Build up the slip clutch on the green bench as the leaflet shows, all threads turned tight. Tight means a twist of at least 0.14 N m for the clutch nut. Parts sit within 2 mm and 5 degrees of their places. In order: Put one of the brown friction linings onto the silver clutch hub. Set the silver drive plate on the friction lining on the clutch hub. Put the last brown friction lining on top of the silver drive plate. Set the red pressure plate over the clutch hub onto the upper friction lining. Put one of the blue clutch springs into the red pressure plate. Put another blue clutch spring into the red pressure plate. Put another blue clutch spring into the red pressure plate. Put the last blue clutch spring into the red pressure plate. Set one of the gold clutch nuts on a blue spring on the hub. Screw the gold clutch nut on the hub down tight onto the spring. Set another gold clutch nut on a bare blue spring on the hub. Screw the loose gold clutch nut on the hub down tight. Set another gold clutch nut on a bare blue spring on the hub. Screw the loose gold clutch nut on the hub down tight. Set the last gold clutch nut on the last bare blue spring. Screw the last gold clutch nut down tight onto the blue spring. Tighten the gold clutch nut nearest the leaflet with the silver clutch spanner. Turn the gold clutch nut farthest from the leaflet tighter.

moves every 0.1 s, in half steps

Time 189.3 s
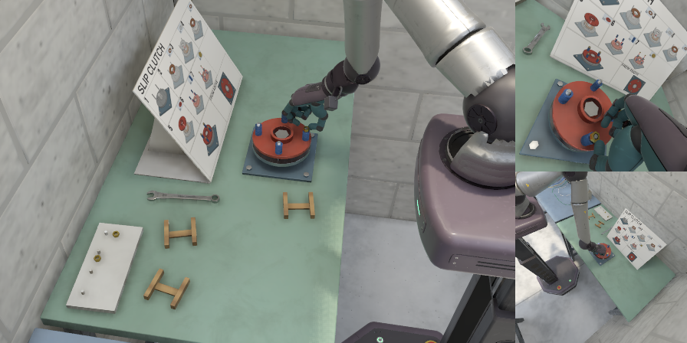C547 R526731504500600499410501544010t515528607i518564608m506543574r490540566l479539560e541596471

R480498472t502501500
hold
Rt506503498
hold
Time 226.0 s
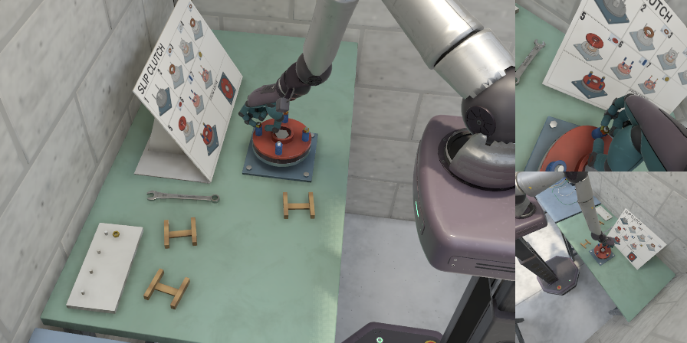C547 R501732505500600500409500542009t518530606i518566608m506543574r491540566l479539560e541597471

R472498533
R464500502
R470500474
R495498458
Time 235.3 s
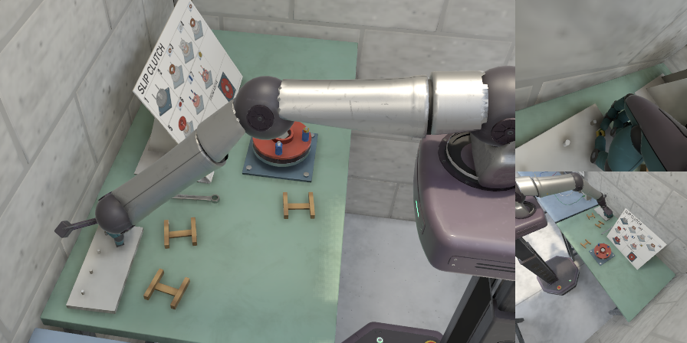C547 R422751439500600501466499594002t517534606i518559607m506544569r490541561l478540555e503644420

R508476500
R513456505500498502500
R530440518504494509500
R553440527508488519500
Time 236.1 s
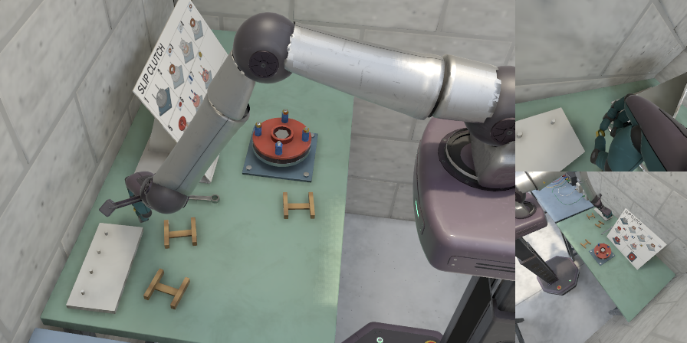C547 R436737447480598509456483588002t517534606i518559608m506544569r490541561l478540555e504615419

R617470559513478532500
R617472559513476522500
R617472559514474507500
R618474563516474497500
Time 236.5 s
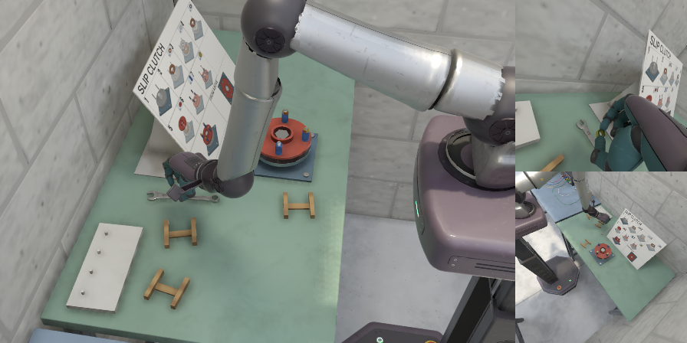C547 R455732458466593514447469579002t517534606i518559608m506544569r490541561l478540555e507607425

R618474565517474492500
R621476566517474492500
R621478566516474490500
R621480568509474486500
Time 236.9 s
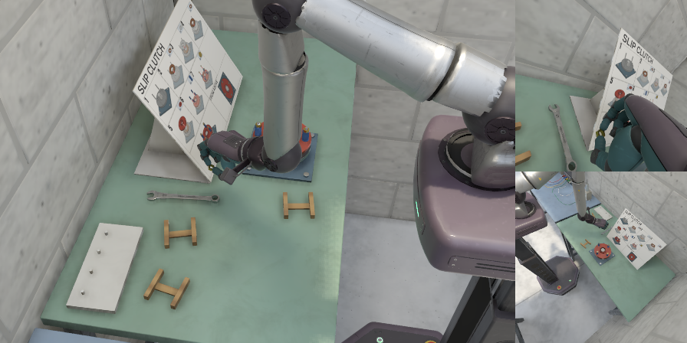C547 R476728469468593519435464567002t517534606i518559608m506544569r490541561l478540555e511603434

R619482568499472478500
R616486571489472470500
R613490570482472463500t501502500i501497499
R604494564479472460500
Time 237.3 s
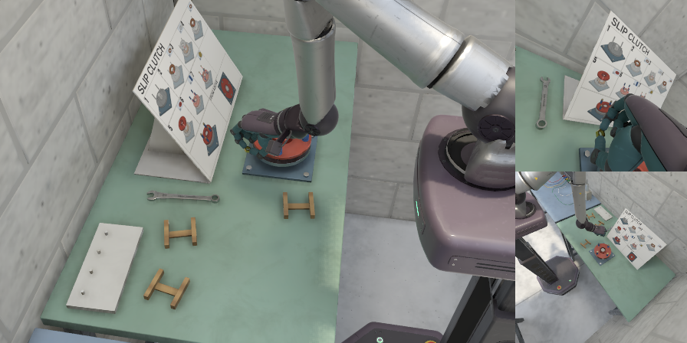C547 R493726479478597513422475557002t517534606i518559608m506544569r490541561l478540555e519596447

R592496556479474460500
R573504546485480470500
R556510533492488481500
R535512519
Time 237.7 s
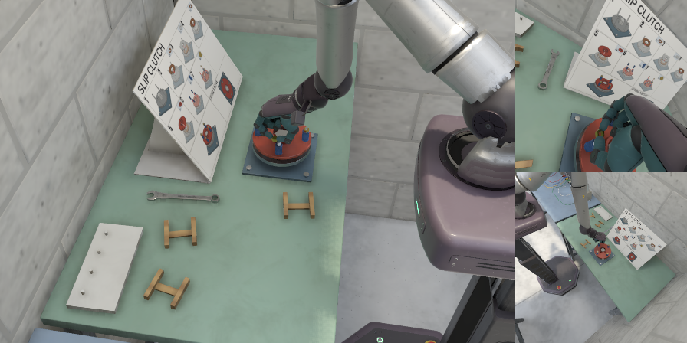C547 R510726489498600500411499546002t518534607i519558608m506544569r490541561l478540555e530591457

hold
R506502501
hold
hold
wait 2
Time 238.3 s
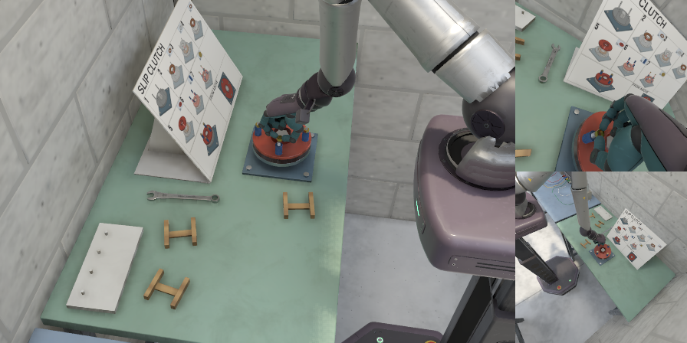C547 R512727490500600500411500546002t518534607i519558608m506544569r490541561l478540555e531591459

R499500496
hold
hold
hold
R502502500
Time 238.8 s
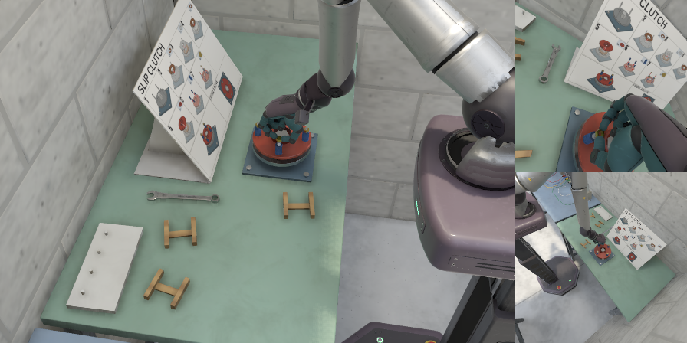C547 R511728490500600500411500546002t518534607i519558608m506544569r490541561l478540555e531591458

R502506502
R502508502
R502508500
R502508500
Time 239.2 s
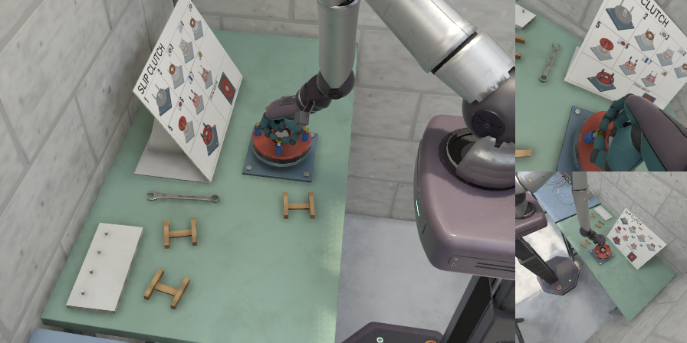C547 R512729490500600500411500546002t518534607i519558608m506544569r490541561l478540555e531593459

R502508498
R502506500
R502506498e489510496
hold
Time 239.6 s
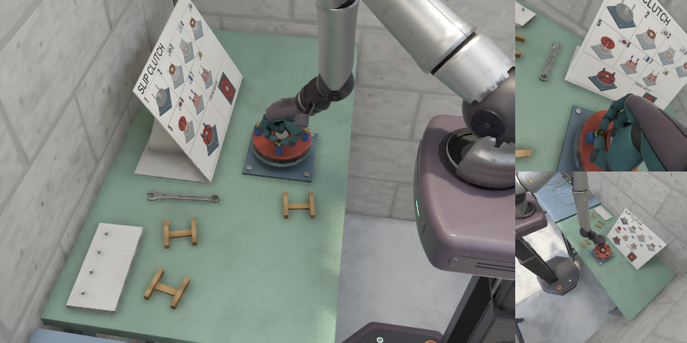C547 R511730490500600500411500546002t518534606i519558608m506544569r490541561l478540555e530594459

R502502498
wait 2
Rt500501500i500499499
Rt499500500i500499500
Rt500497501i500502500
Rt500495501i500504500
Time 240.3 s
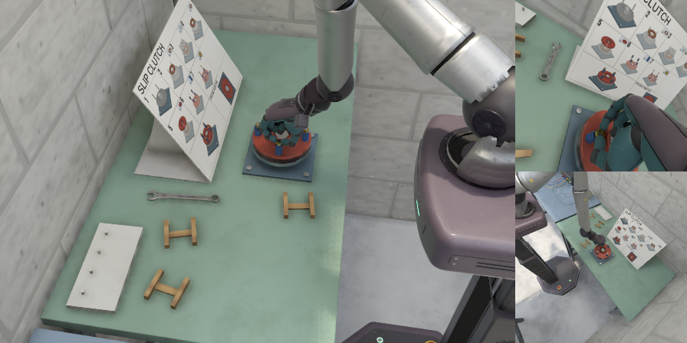C547 R511730490500600500411500546003t518534606i519559608m506544569r490541561l478540555e529594459

Ri500505500
Rt500498499i499504500
Rt500500499m500500503r500500502l500500502
Rm500499504l500499503
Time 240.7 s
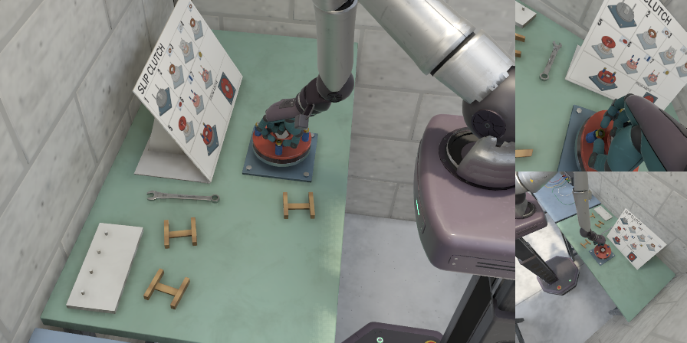C547 R511731490500600500411500546009t518530606i518564608m506544569r490541561l478540556e529595459

Rm500499504
Rm500500503r500500502l501499502
hold
Rr500500502l500500501
Rl500500501
Rr500499501
R505498497r500499501
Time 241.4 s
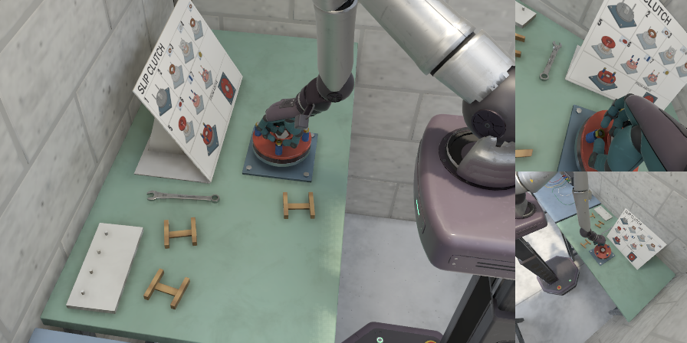C547 R511731490500600500411500546009t518530606i518564608m506544574r490541565l479539559e529595459

R518498490
R530498485502500500500
R523500501
R509500521t500499500
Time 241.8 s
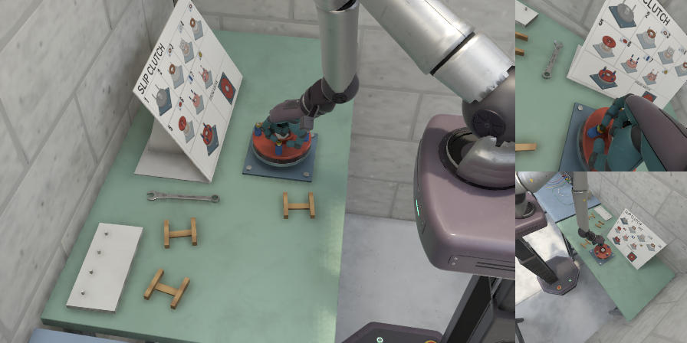C547 R514730489500600500411500545011t518530606i517568609m506544574r491540566l479539560e529594459

R486502530
R466500522i500496499
R459500499i500499499
R468498474
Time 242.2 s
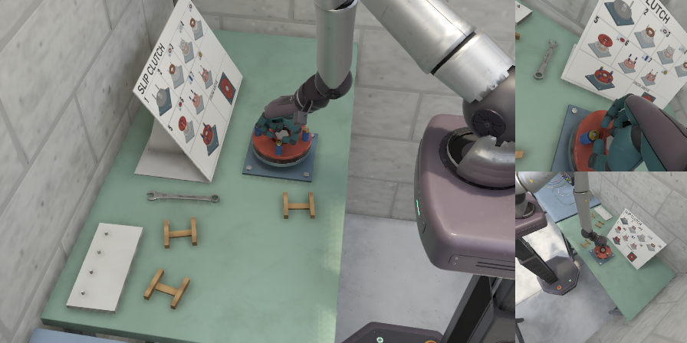C547 R510731493501600500411500546010t517528606i518564608m506544574r491540566l479539560e529595459

R493498459t501501500i500501500
R513500454
R531500473t505502499
R545500499t502501500
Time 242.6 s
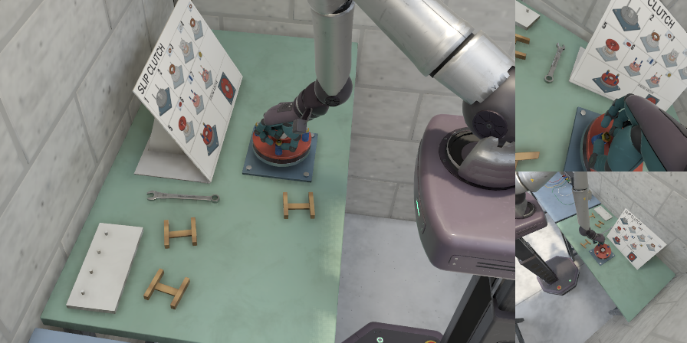C547 R511731487500600500411500545010t518529606i518565608m506544574r491540566l479539560e527595457

R534498523t500501500
R515498540t499500500
R491500543i500496499
R467500526i500496499
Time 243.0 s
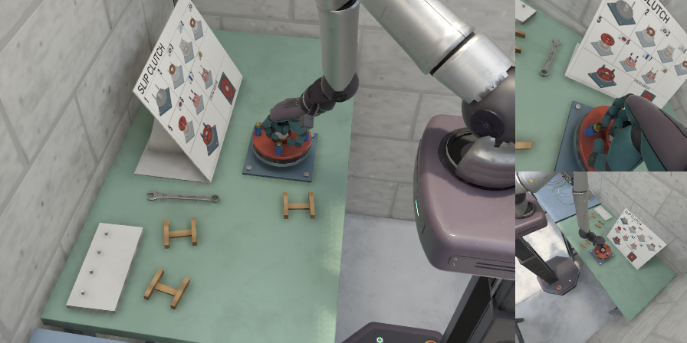C547 R514731492500600500411500546010t518530606i518566608m506544574r491540566l479539560e530595460

R458498497
R468498474
R494498460
R515500456i500501500
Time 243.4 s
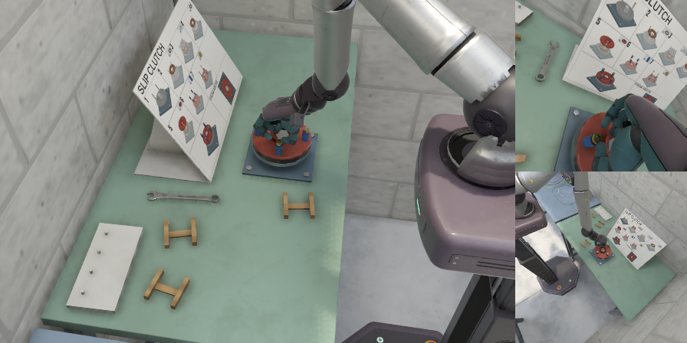C547 R510731491501600500411500546011t513527607i518564608m506544574r491540566l479539560e528595458

R532500470t506503499
R544500497t502502499
R534498523t500501500
R515498540t499500500i500498500
